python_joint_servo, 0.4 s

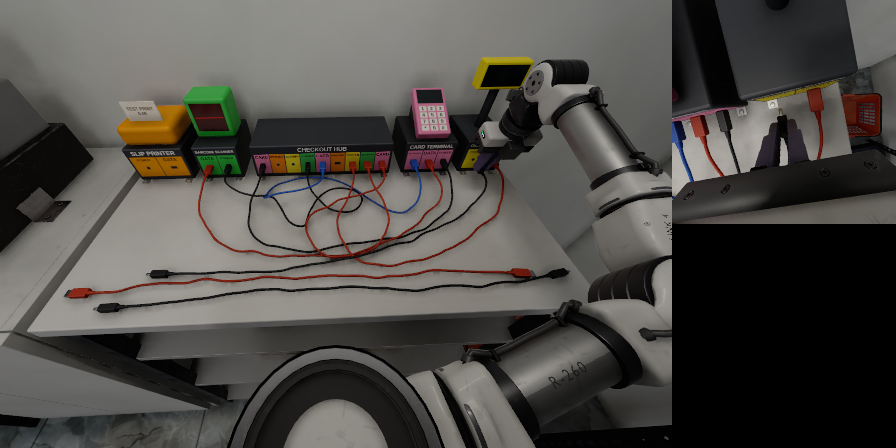R joints 77 98 -77 77 95 -87 -1, 772 -362 53, 30 1 -95, 4 -100 0, 11. Torso joints 624. Base. Head 0 49. Camera 248 0 428, 66 0 -75, 0 -100 0
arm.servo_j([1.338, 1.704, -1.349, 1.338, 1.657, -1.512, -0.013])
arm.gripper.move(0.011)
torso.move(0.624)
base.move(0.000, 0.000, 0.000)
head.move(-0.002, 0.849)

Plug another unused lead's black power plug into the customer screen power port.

arm.servo_j([1.314, 1.702, -1.349, 1.305, 1.652, -1.509, -0.029])
arm.gripper.move(0.000)
head.move(-0.002, 0.846)
